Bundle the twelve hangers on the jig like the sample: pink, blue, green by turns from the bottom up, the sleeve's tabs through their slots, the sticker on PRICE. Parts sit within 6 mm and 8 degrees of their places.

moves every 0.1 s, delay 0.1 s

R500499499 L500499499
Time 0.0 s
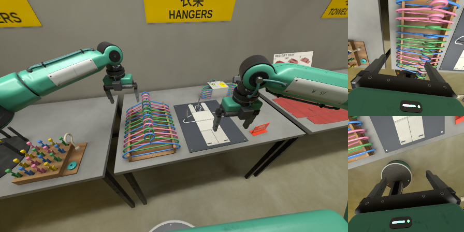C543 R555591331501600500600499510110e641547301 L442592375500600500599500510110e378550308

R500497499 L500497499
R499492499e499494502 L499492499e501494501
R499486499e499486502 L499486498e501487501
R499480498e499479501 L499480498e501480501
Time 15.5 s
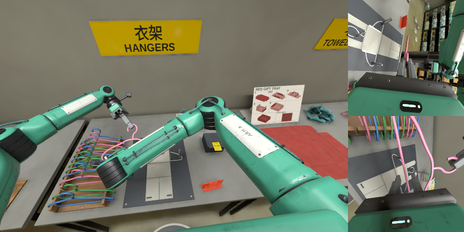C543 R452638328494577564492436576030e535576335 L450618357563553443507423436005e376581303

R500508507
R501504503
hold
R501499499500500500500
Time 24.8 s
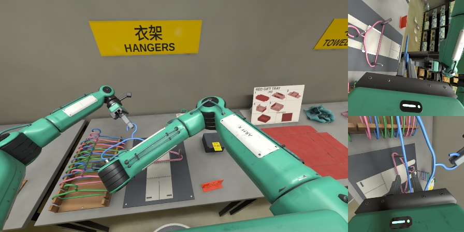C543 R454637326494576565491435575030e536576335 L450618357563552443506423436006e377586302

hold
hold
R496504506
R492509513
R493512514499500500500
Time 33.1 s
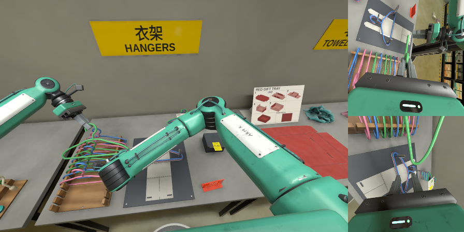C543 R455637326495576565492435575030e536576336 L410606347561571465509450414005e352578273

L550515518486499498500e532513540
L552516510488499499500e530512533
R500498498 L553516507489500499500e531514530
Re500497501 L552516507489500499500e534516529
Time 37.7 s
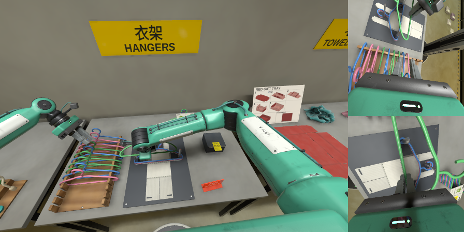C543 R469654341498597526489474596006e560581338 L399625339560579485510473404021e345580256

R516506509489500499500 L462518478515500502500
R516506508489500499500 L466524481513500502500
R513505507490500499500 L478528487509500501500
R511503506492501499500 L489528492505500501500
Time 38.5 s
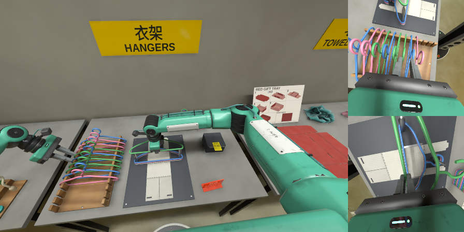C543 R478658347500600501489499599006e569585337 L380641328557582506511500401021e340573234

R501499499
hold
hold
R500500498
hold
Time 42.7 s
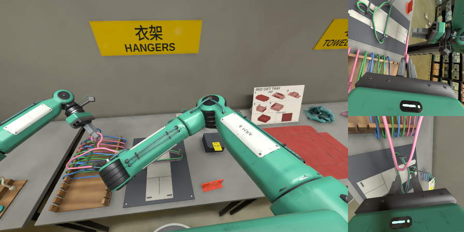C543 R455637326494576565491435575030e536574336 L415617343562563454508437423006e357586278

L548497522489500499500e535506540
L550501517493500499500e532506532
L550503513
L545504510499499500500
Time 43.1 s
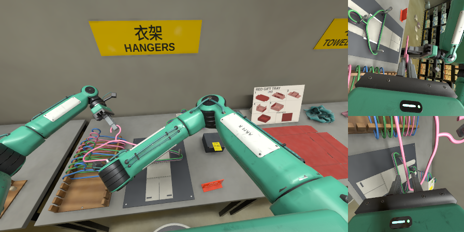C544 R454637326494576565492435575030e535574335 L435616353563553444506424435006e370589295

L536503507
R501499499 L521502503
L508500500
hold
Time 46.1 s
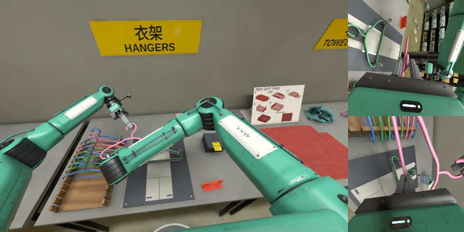C543 R451642332494576565491435575006e534576335 L450618357564552444506423436022e379591301

R509510496494500500500 L478487511503500501500
R514511501491500499500 L464492503509500501500
R517509507489500499500 L454500492514500502500e470491476
R517508509488500499500 L450508483517500502500e462492465
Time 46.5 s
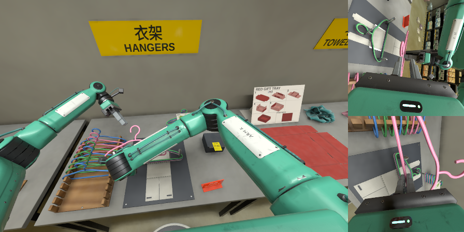C544 R455646332495582557491443582006e538578335 L437615359563558449507430429022e375589299

R517508509487500499500 L451510480519500502500
R519509510487500498500 L452512478520500502500
R519508511487500498500 L452512479520500503500
R518508511487500499500e523502502 L452511479519501503500
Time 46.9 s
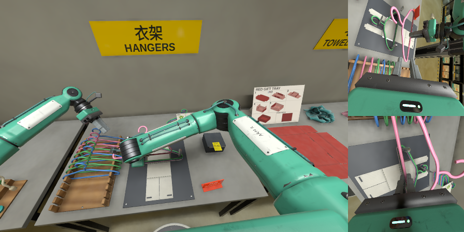C543 R462650337497591540490460591006e550580338 L416620351562572467509452413022e359586281

R519508510487500499500e522503501 L452511479519501502500
R519507510487500499500e519504500 L452511479519500502500
R518507510487501499500e518503500 L452512479519500503500
R518508510487501499500e516505499 L454518480518500503500
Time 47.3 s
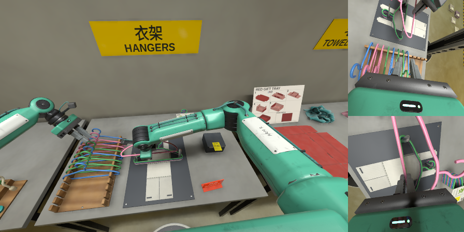C543 R470654342499598522489478597006e560582338 L395626343559580489510479403022e347582259

R518508510487500498500 L459525482516500502500
R516506509489500499500 L473530487511500501500
R513505507492500499500 L486530493506500501500
R508502504495500500500 L495519497
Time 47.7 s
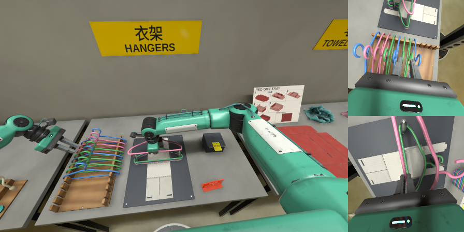C543 R477658346501600504490496599006e567584338 L380638337557582505510499401022e341578242

hold
R501499498500500500500
hold
hold
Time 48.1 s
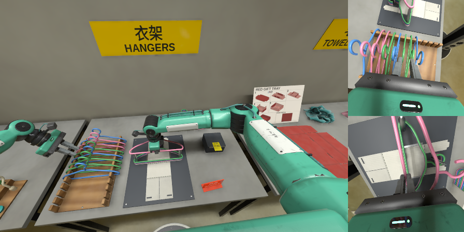C543 R478658346501600501490499599006e568584338 L379641336557582506510500401022e341578241

hold
R502508500501500500500 L504500486
R503520500502500500500 L506503472501500500500
R503534500 L510508466501499500500
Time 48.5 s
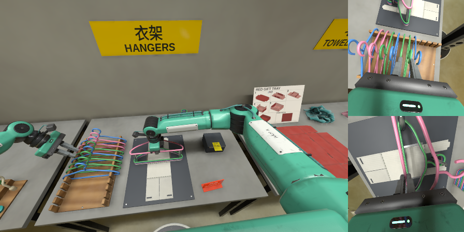C544 R478661346501600502490499599006e568585337 L380641332557582506510500401022e341577239

R502543500 L514513470
R501543500e492522493 L516518482
R501534501e491515495 L514518496
R501520501 L510512501
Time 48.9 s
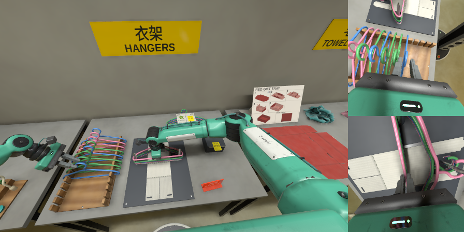C543 R478678347501600503489498599006e566594335 L385648323557582507511501401022e339573231

R501508499 L505504500
L503500498
hold
hold
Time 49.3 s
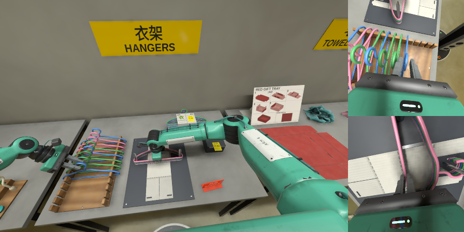C543 R478682347501600503489497599006e565596334 L387650323557582507511501401022e340574232

R501499500500500500511 L500499500500500500478
hold
hold
hold
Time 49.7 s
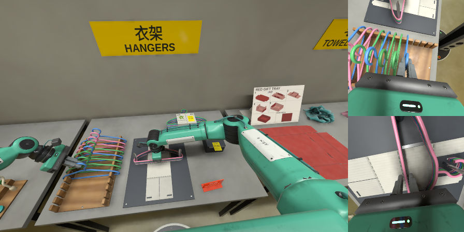C543 R478682347501600503489498599017e565596334 L387650323557582507511501401006e340575232

R501496499 L502496499
R501485499 L501485499
R500473498501500500513 L501471499
R495463493505500500500 L504458499
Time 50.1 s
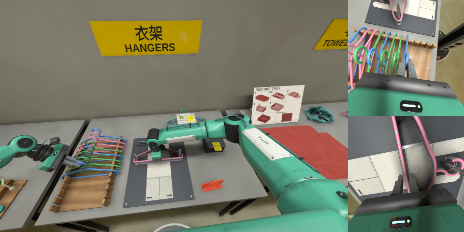C543 R478678347501600503489497599017e565595334 L387647323557582507511501401005e340574232

R490460488510500501500 L509452499
R485463484514500502500 L522459502499500499500
R482469482516500501500 L536470507497500499500
R480472481517499501500 L544480514492500499500e505520536
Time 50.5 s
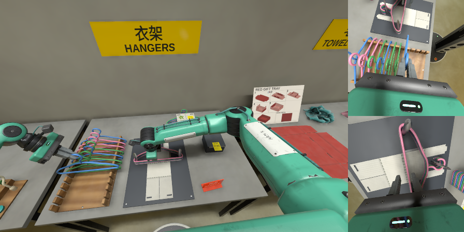C543 R473662342499598519490481598030e564587337 L393629324557582506511500401005e339569230

R480472482517499502500 L545486519487500498500
R481473481517500502500e469485501 L543491522484500498500
R481472481517500502500 L540494521483500498500
R480471480517500502500 L538495521483500498500
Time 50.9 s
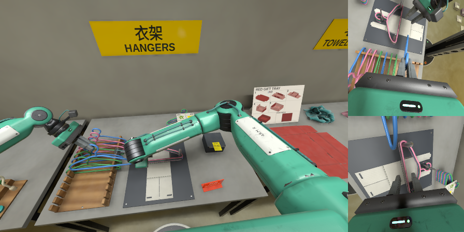C543 R464650334497590543490457590030e554581338 L411624332559580490511480403005e343579248

R481471480517500502500 L537495521483500498500
R484474483515500501500 L537494521483500498500
R488480487512500501500 L537494522483500498500e530511551
R494489492 L536494522483500498500e531506548
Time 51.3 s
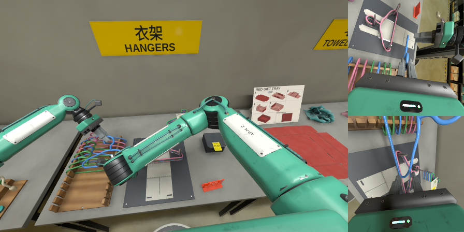C543 R456639327495578563491437577030e539576337 L427622342561573469510455411005e353588271

R499496496502499500500 L536494522483500498500
R501499499 L537494522483500498500
R501499499500500500500 L536494521484500498500
L531494518486500499500
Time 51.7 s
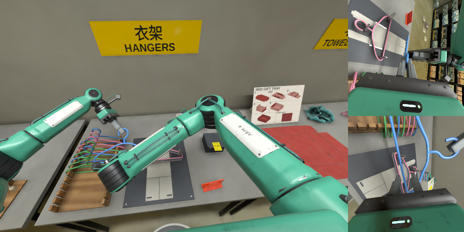C543 R454637326494575565491434575030e535574335 L442620352563561451507433426005e367591290

L524495514489500499500
L514497507494500499500
L505498501498499500500
hold
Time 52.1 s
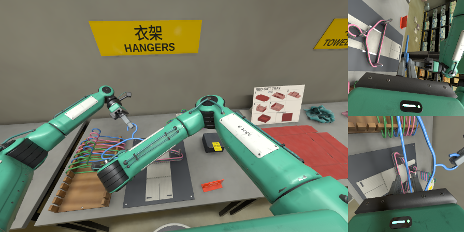C544 R454637325494576565491435575030e534574335 L450618357564553444506424436005e379592301

hold
hold
L502499500
R499502504
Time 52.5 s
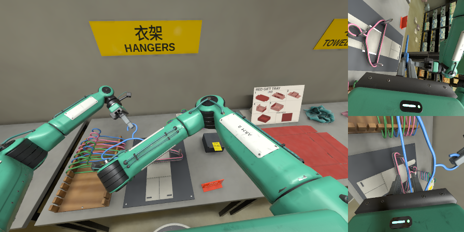C543 R454637326494576565491435575030e535574335 L450618357564553444507424436005e379592301

R495506511500500501500
R493510515
R495511514
R498508509500499501500
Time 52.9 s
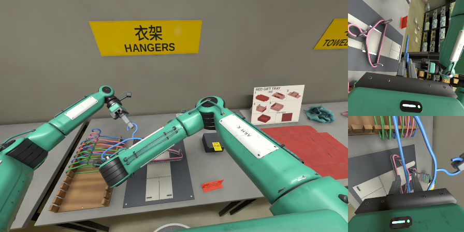C543 R452641331494576565491435575030e535576335 L450618357564553444507424436005e379592301

R500503503
hold
hold
R501499499500500500470
hold
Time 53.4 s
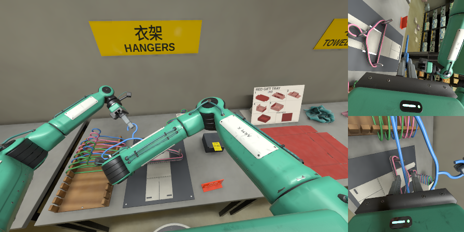C543 R451642332493576565491435575030e536577335 L450618357564553444507424436005e379592301

hold
hold
R501499499
hold
L501500498500500500516
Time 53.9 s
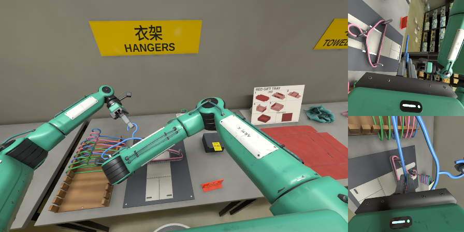C543 R451643332493576565491435575006e536577335 L450618357564553444507424436005e379592301

hold
hold
hold
R503502498499500500500 L496495503
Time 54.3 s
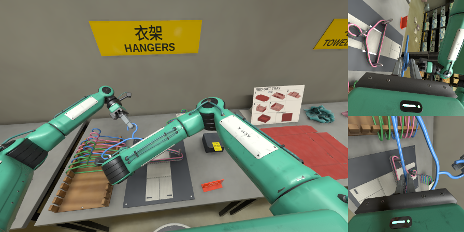C543 R451643332493576565491435575006e536577335 L450618357564553444507424436021e379592301

R507507496496500500500 L485488510501500500500
R511511498493500499500e513504503 L471488510505501501500
R515510504490501499500e520502505 L458496502512500502500e479488487
R517508508488501499500 L451504492516500502500e468491474
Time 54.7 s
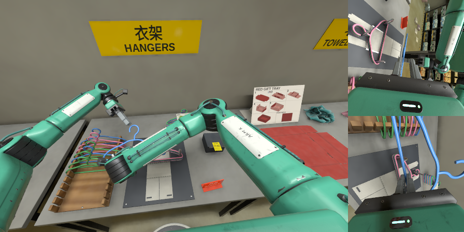C543 R454646332494579561491439579006e538578336 L443615360563555445507426434021e378590301

R518508509487500499500 L449509486518500502500e465495466
R518508510487500498500 L450512484519500502500e466497463
R518508510487500498500 L452512485519500502500e468496461
R518508510487500499500 L452512485519501503500
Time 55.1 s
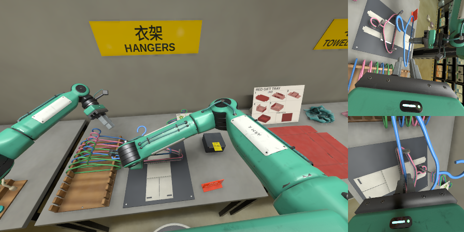C543 R461650336496589545490455589006e549579338 L421619356562568461509445417021e363587287

R518508510487500499500 L451511485519501503500
R518507510487500499500 L451510485520500502500
R518508510487500499500 L451511485519500502500
R517507510487500499500 L453515485518500502500
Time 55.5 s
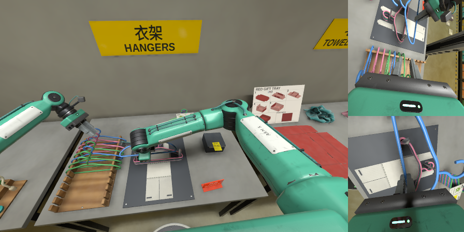C543 R468654341498596526489474596006e559581338 L400624350560578483510472405021e350584267

R518507509487500498500 L455522487518500502500
R517506509489500499500 L464528489514500502500
R514505508490501499500 L478531493508500502500e496499484
R510504505493501499500 L491525496504500501500
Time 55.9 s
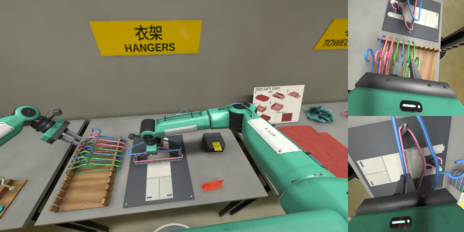C543 R475657345500600508489492599006e567583338 L381634345558582503510496401021e344582250

R505501502 L498511499
L501502499
hold
hold
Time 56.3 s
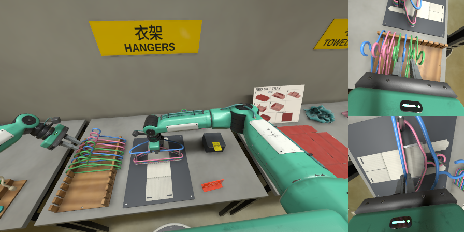C543 R478658347501600502490499599006e568584337 L378641345557582506510500401021e344582248

hold
R501508500501499500500 L503499485
R502519500e496507498 L506501472501500500500
R502531499e494514496 L510506465501499500500
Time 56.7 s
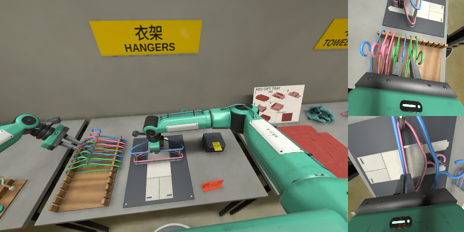C544 R478659347501600502489498599006e568585337 L379641343557582506510500401021e343581246

R501539499e493520494 L514512468
R501539499 L516517481
R501532500 L514517495
R501519501 L510513501
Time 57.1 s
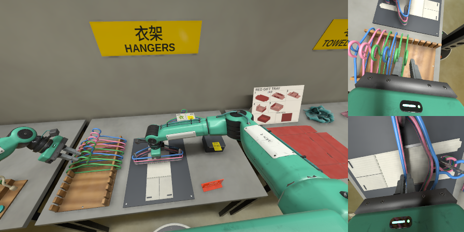C543 R478675347501600502489498599006e566592336 L383646331557582507511501401021e341577238

R501507500 L505505500
hold
L502499498
hold
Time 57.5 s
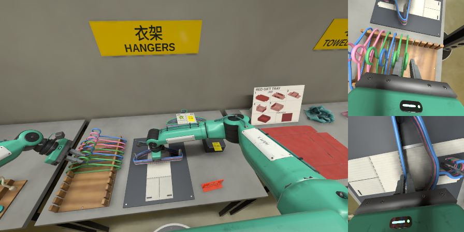C543 R478680347501600502489498599006e565595334 L386650331557582507511500401021e341579238

R501499500500500500511 L501499500500500500478
hold
R501499499
hold
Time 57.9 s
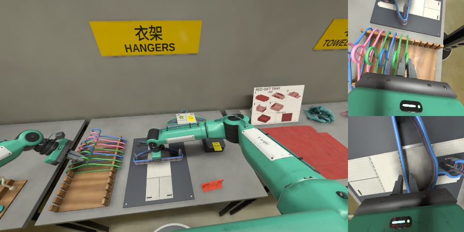C543 R478680347501600502489498599017e565595334 L386650331557582507511500401006e341579238

R501492499 L501491499
R501480499501500500500 L501477499
R497469495504500501513 L501462499
R491463490509500501500 L501451498
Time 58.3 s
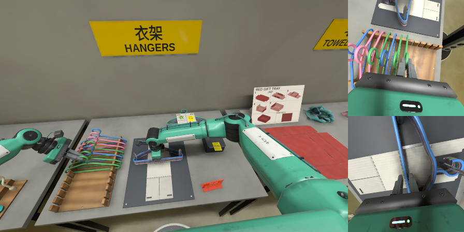C543 R478676347501600503489497599017e566593335 L386646331557582507511500401006e341578237

R486464485513500501500e490478507 L509452501498500499500
R483468482515500502500 L522460507492500499500
R482472482516500502500 L536474513487500498500
R482474483516500502500 L544486518484500498500
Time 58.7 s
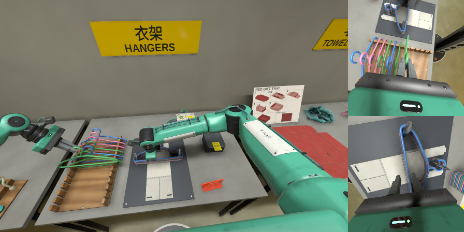C543 R472661342499598520489480597030e563585338 L390627333558582503511495401005e341575240

R482473483516500502500 L547493519482501498500e518522555
R481472481517500501500 L549495518481501498500e522519557
R481471480517499501500 L549495517482500498500e525517554
R482471480517499502500 L548495517482499498500e528515552
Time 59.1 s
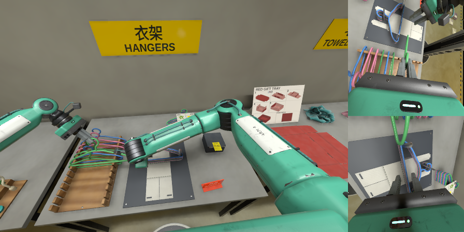C543 R464650334496590543490456589030e551579338 L409623340560578481510470405005e348584261

R484473482515500502500 L548494518482500498500
R486478485513500501500 L548494518482500498500
R491484490509500501500 L548494518482500498500
R497492495 L548494518483500498500
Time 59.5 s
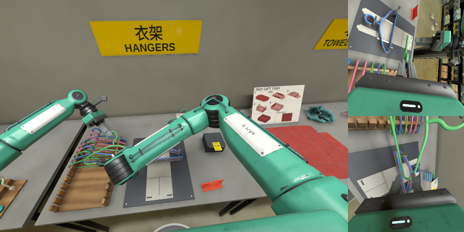C543 R456639327494578562491437577030e538574337 L429621348562568461509445417005e361589283

R500498498 L545494517484500498500e540504541
L539494514486500499500
L526495509490499499500
L512498503
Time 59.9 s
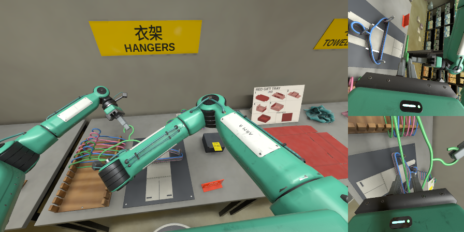C544 R454637326494576565491435575030e535573336 L447619356563555446507426433005e376592299

hold
hold
hold
hold
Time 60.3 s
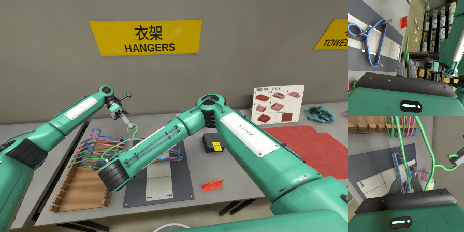C543 R454637326494576565491435575030e535574336 L450618357564553444507424436005e379593301

R498505506
R494510512
R494512513
R497510511
